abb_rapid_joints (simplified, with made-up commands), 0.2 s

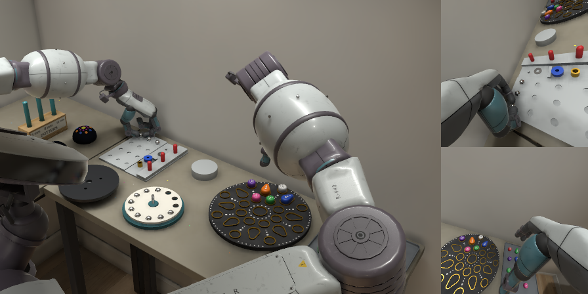R joints 145 28 -88 99 73 -86 72, 791 27 279, 0 0 -100, 100 0 0, 119, tips 21 -14 152, 30 130 154, 6 130 155. L joints -23 105 43 76 124 -49 -42, 745 665 8, -6 4 -100, -88 47 7, 0, tips 25 -42 132, 27 -73 135, 8 -54 89. Torso joints 280. Camera 20 -719 962, 51 67 -54, 80 -60 2
T_ROB_R: MoveAbsJ [145.0,27.6,-87.9,99.1,73.1,-86.3,71.8], v10, fine, tool0;
T_ROB_R: g_MoveTo 119.0;
T_ROB_R: Set_thumb [21.3,-13.6,151.9];
T_ROB_R: Set_index [29.9,129.6,153.6];
T_ROB_R: Set_middle [5.7,130.3,154.5];
T_ROB_L: MoveAbsJ [-22.8,104.9,42.9,76.2,123.7,-48.5,-42.3], v10, fine, tool0;
T_ROB_L: g_MoveTo 0.4;
T_ROB_L: Set_thumb [24.5,-42.5,132.3];
T_ROB_L: Set_index [27.5,-72.9,134.6];
T_ROB_L: Set_middle [8.3,-53.6,88.8];
Set_torso [279.9];

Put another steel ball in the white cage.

T_ROB_L: MoveAbsJ [-22.3,104.9,42.9,76.3,123.4,-49.0,-42.0], v30, fine, tool0;
T_ROB_L: g_MoveTo 0.0;
T_ROB_L: Set_thumb [25.0,-44.8,131.9];
T_ROB_L: Set_index [27.8,-70.6,133.7];
T_ROB_L: Set_middle [9.3,-53.6,84.8];
